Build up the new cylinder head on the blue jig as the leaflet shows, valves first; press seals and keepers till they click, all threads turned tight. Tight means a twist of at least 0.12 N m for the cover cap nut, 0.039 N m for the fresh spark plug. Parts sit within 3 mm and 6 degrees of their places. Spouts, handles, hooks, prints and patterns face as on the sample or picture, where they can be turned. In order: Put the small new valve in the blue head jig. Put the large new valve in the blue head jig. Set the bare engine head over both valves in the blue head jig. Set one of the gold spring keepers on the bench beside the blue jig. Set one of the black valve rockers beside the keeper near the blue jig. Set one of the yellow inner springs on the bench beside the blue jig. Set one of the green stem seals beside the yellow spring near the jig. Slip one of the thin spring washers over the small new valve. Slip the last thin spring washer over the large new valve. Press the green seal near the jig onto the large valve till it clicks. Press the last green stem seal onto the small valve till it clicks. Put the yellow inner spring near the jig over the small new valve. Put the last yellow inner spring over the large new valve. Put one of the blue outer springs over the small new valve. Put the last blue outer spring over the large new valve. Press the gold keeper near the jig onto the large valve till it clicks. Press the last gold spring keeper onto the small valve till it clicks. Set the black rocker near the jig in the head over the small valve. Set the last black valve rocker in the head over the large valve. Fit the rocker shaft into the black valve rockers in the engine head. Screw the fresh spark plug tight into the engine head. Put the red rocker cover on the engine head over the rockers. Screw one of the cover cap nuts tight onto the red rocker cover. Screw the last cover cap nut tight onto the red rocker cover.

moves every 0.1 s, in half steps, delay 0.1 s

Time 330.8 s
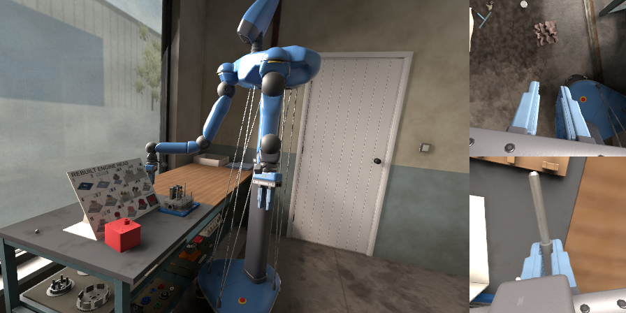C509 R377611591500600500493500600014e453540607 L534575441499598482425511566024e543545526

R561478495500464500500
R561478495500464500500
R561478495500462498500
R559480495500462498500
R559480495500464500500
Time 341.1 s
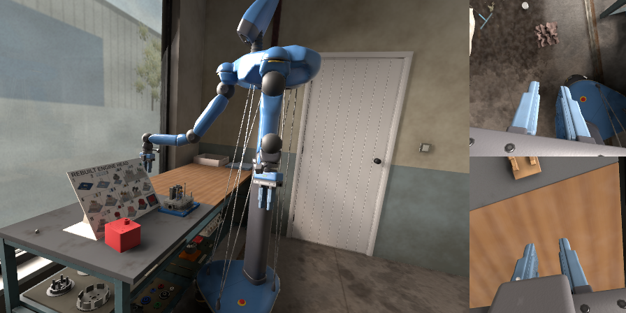C509 R355601623499600499409500541029e434531615 L535575438499598482425511565024e542545523

B531523511
B534525513
B534526514
B533525513
B530523512
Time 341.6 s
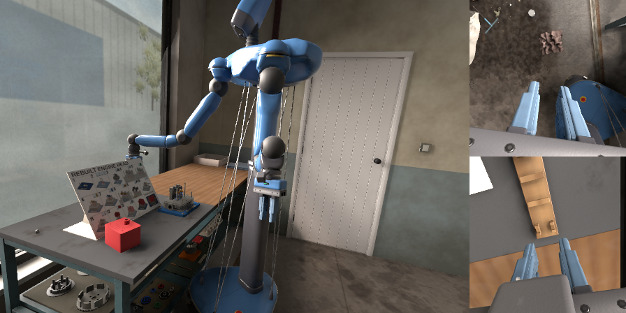C509 R345601592500600500407500536029e425531590 L534575415500598482422511561024e538545503

B527520510
B522516508
B516512506
B508507504
hold
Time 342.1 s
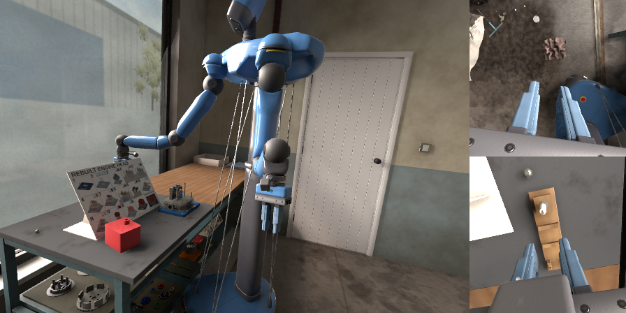C509 R339601571500600500406500533029e419531570 L534576401501598483420511559024e535545487

hold
hold
hold
hold
hold
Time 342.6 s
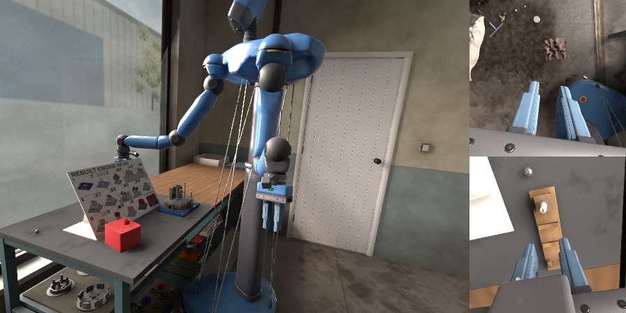C509 R340601572499600500406500533029e419531570 L535575402501598482420511559024e535545487

hold
hold
hold
hold
R496508490
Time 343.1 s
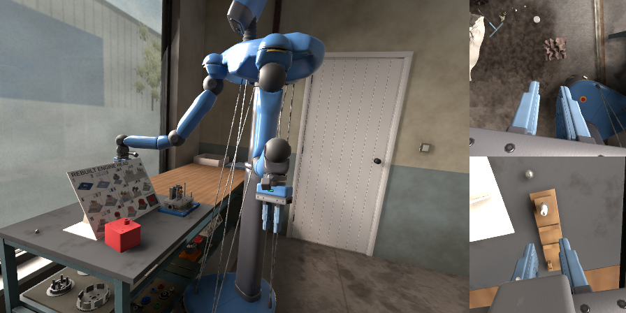C509 R340601572499600500406500533029e419531569 L534575401501598482420511559024e535545487

R492518477
R489526467
R487528468
R490522473
R495514483
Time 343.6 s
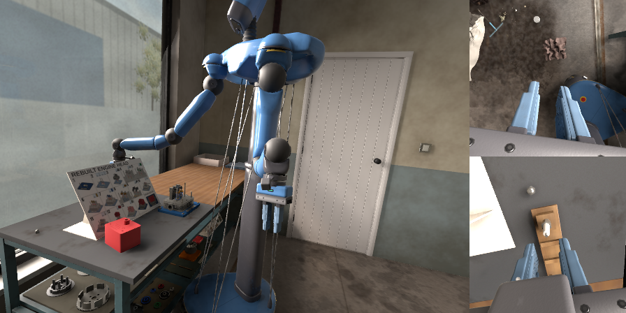C509 R337607565500600500406500533029e416529567 L534575401501598482420511559024e535545487

R497506492500502500500
hold
hold
hold
hold
hold
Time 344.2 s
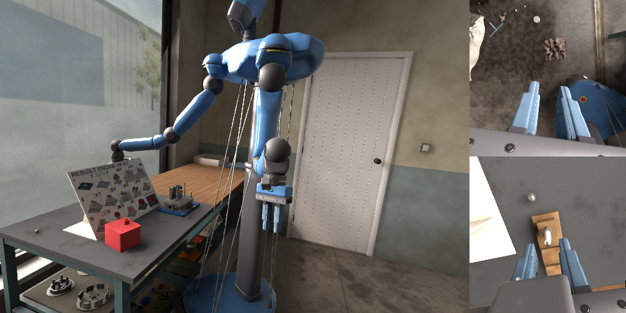C509 R337608563500600500406500534029e414527566 L534575401501598482420511559024e535545487

R500500498
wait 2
R500500500
hold
R500502500
R500514500
R500526502
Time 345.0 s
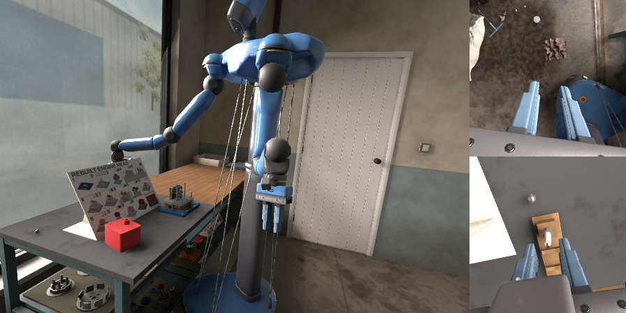C509 R336608563500600500406500534029e413527566 L534575401501598482420511559024e535545487

R500536500
R500540500
R500536500
R498528500
R500520500
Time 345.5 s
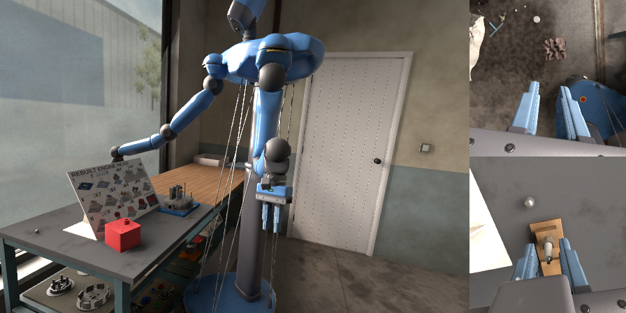C509 R337618563500600500406500534029e408523566 L534575401501598482420511559024e535545487

R502514500
R500508500
hold
hold
R502500500500500498470
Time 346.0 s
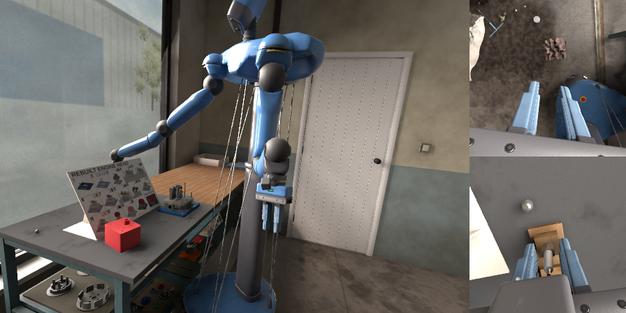C509 R336621563500600500406500534029e403519566 L534575401501598482420511559024e535545487

hold
hold
hold
hold
hold
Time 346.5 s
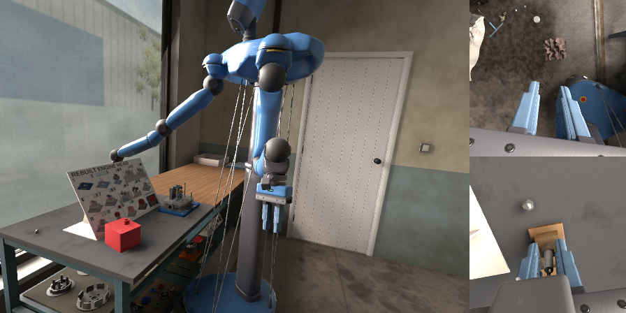C509 R337621563501600500406501534015e402518566 L534575401501598482420511559024e535545487

hold
hold
R498482500
R502466502
R518460513500492500500
R534458525498486500500
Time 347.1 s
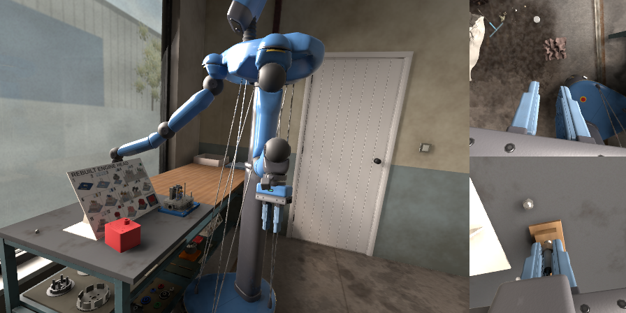C509 R337618563501600500406501534014e407522566 L534575401501598482420511559024e535545487

R554464536498478498500
R573474549499468496500
R584480555499464496500
R590482556500462498500
R593478550500462498500
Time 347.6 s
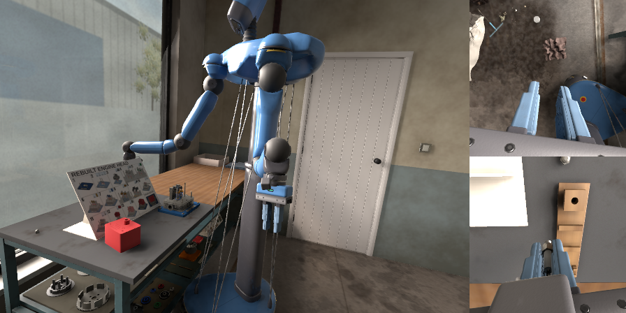C509 R352609573502600499401502511014e430537570 L534575401501598482420511559024e535545487

R596472541502462498500
R597468525504462497500
R596464507506462499500
R593462485508462499500
R586462466510462496500
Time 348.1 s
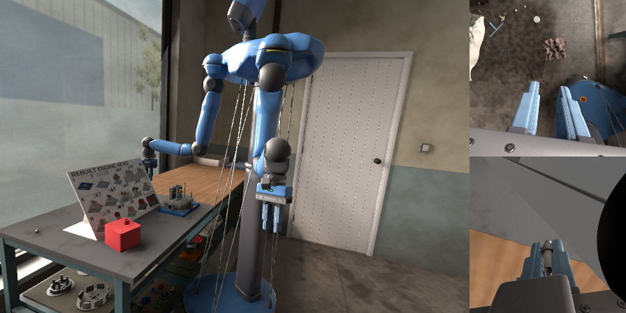C509 R378601582502600502403503475014e455544570 L534575401501598482420511559024e535545487

R577464449510464496500
R568466434512464496500
R565470427511464494500
R565472425509464494500
R570476428507464495500
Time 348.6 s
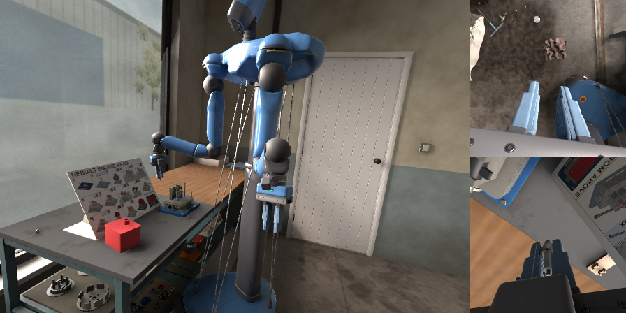C509 R398591567503599513417509445014e475545569 L534575401501598482420511559024e535545487

R575478435503462495500
R581484449497462496500
R587488460493464495500
R588494468487466496500
R587502474485466496500
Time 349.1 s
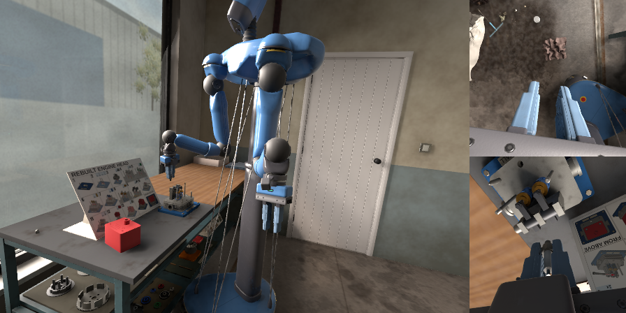C509 R419586552500599515441513420014e488542579 L534575401501598482420511559024e535545487

R584516479483466497500
R576534482483468497500
R559548487486476498500
R537554492490486500500
R518548497
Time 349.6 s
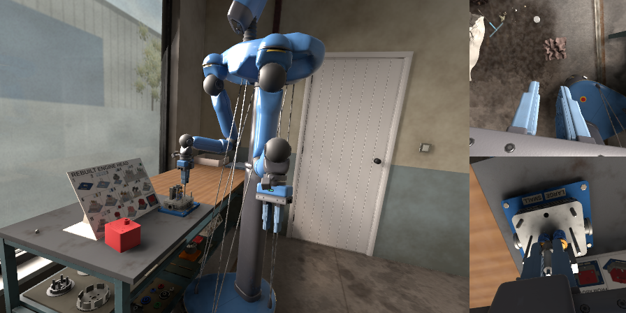C509 R440592546500600502467502406014e501534596 L534575401501598482420511559024e535545487

R506534499
R502520500
R502508500500498500500
hold
hold
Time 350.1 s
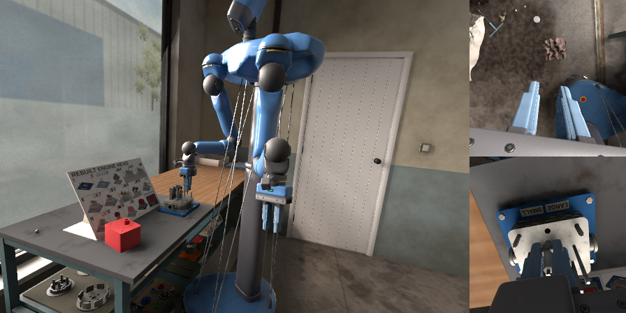C509 R442600546500600500470500405014e502533598 L534575401501598482420511559024e535545487

R500500500
R500512500
R500524500502502500500
R500532500
R500534500
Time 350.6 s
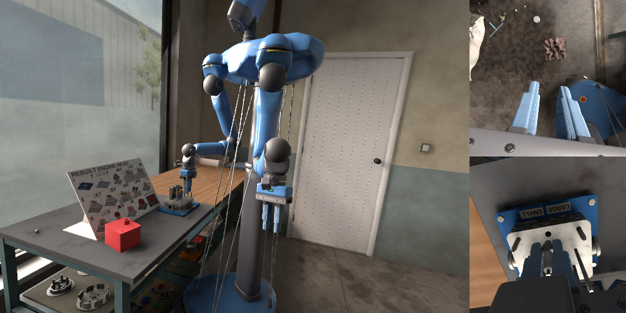C509 R442604546500600501469501405014e501533598 L534575401501598482420511559024e535545487

R500528500
R500520500
R500514500
R500510500
hold
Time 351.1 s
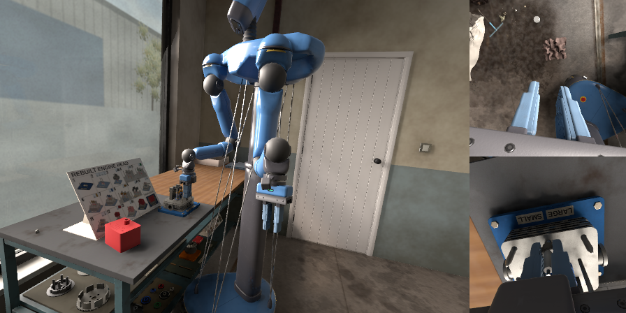C509 R442610546500600501469501405014e500534598 L534575401501598482420511559024e535545487

hold
hold
R500504500
R500508500
R500508500
R500504500
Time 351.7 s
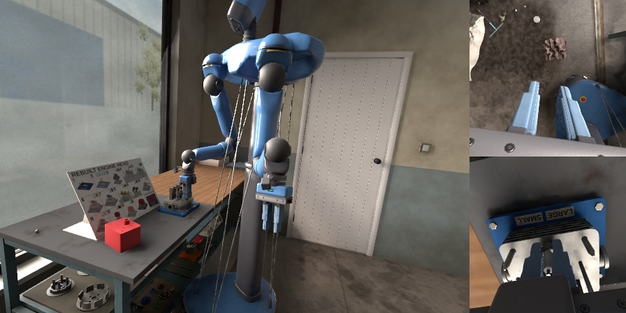C509 R442612546500600501469501405014e500534597 L534575401501598482420511559024e535545487

R500504500
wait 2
R500504500500526500500
R500504500500554500500
R500504500500578500500
R500504500500594500500
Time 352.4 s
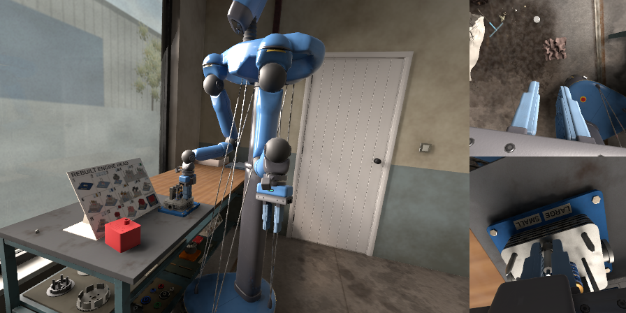C509 R442612546500600501452501412014e500534597 L534575401501598482420511559024e535545487

R500504500500602500500
R500504500500604500500
R500504500500604502500
R500504500500604502500
R500504500500604500500
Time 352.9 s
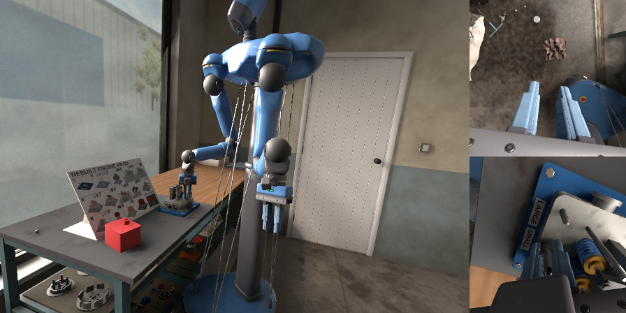C509 R442612546500600501401500486014e500534597 L534575401501598482420511559024e535545487

R500504500500604502500
R500504500500604502500
R500502500500604500500
R500502500500604500500
R500502500500602502500
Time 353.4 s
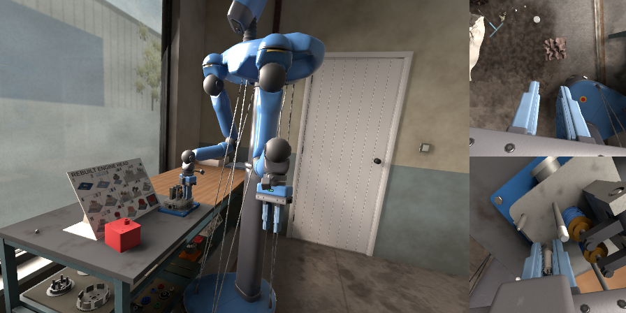C509 R442612546501600501433500574014e500534597 L534575401501598482420511559024e535545487

R500502500500602502500
R500502500500604502500
R500502500500604502500
R500502500500604502500
R500502500500604502500
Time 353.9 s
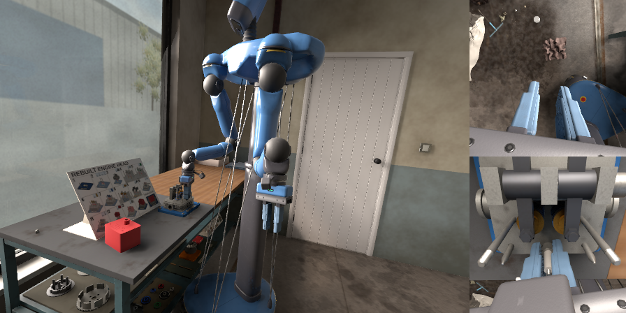C509 R442612546500600500522500598014e500534597 L534575401501598482420511559024e535545487

R500502500500604502500
R500502500500604502500
R500502500500604502500
R500502500500604502500
R500502500500604502500
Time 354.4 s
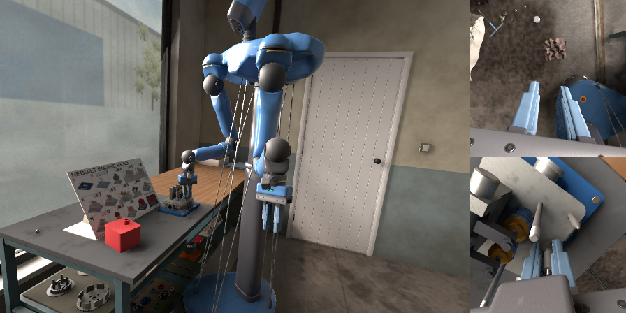C509 R442612546500600500593500537014e500534597 L534575401501598482420511559024e535545487

R500502500500604500500
R500502500500600500500
R500502500502582502500
R500502500502558500500
R500502500500532500500
